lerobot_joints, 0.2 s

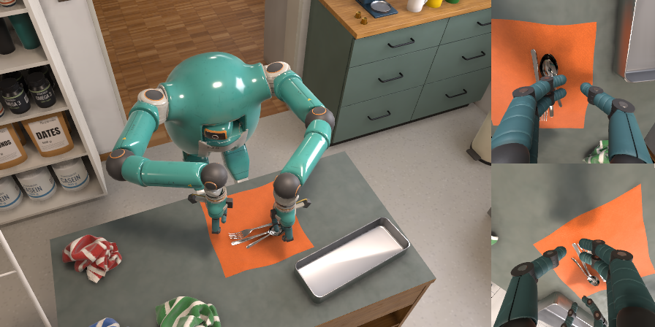R joints 117 56 -66 86 100 -102 -97, 552 -134 978, -2 1 -100, -91 42 2, 19, tips 0 -19 145, 12 17 146, -12 17 146. L joints 125 35 -81 56 -78 94 49, 623 47 945, 0 1 -100, 100 2 0, 20, tips 0 20 145, 12 -18 147, -12 -18 146. Torso joints 385. Base. Camera 1274 -280 2101, -62 20 -76, 32 95 -1
{"right_j1.pos": 117.1, "right_j2.pos": 55.6, "right_j3.pos": -66.4, "right_j4.pos": 85.7, "right_j5.pos": 99.6, "right_j6.pos": -102.1, "right_j7.pos": -96.8, "right_grip.pos": 15, "right_thumb_x.pos": 0.0, "right_thumb_y.pos": -18.8, "right_thumb_z.pos": 144.7, "right_index_x.pos": 11.5, "right_index_y.pos": 16.9, "right_index_z.pos": 146.4, "right_middle_x.pos": -11.5, "right_middle_y.pos": 16.9, "right_middle_z.pos": 146.4, "left_j1.pos": 124.9, "left_j2.pos": 35.0, "left_j3.pos": -81.0, "left_j4.pos": 55.7, "left_j5.pos": -78.4, "left_j6.pos": 94.0, "left_j7.pos": 48.8, "left_grip.pos": 16, "left_thumb_x.pos": 0.0, "left_thumb_y.pos": 19.6, "left_thumb_z.pos": 145.4, "left_index_x.pos": 11.5, "left_index_y.pos": -18.0, "left_index_z.pos": 146.6, "left_middle_x.pos": -11.5, "left_middle_y.pos": -17.8, "left_middle_z.pos": 146.5, "t1.pos": 384.7, "forward.pos": 0.0, "left.pos": 0.0, "turn_left.pos": 0.0}

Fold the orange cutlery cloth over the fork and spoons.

{"right_j1.pos": 118.8, "right_j2.pos": 53.3, "right_j3.pos": -68.4, "right_j4.pos": 81.3, "right_j5.pos": 99.0, "right_j6.pos": -100.9, "right_j7.pos": -104.6, "right_grip.pos": 16, "right_thumb_x.pos": 0.0, "right_thumb_y.pos": -19.7, "right_thumb_z.pos": 144.9, "right_index_x.pos": 11.5, "right_index_y.pos": 17.7, "right_index_z.pos": 146.6, "right_middle_x.pos": -11.5, "right_middle_y.pos": 17.7, "right_middle_z.pos": 146.6, "left_j1.pos": 125.7, "left_j2.pos": 34.5, "left_j3.pos": -81.4, "left_j4.pos": 53.8, "left_j5.pos": -78.2, "left_j6.pos": 94.3, "left_j7.pos": 47.7, "left_grip.pos": 16, "left_thumb_x.pos": 0.0, "left_thumb_y.pos": 19.4, "left_thumb_z.pos": 145.1, "left_index_x.pos": 11.5, "left_index_y.pos": -18.1, "left_index_z.pos": 145.9, "left_middle_x.pos": -11.5, "left_middle_y.pos": -18.1, "left_middle_z.pos": 146.9, "t1.pos": 381.9, "forward.pos": 0.0, "left.pos": -0.1, "turn_left.pos": 0.0}
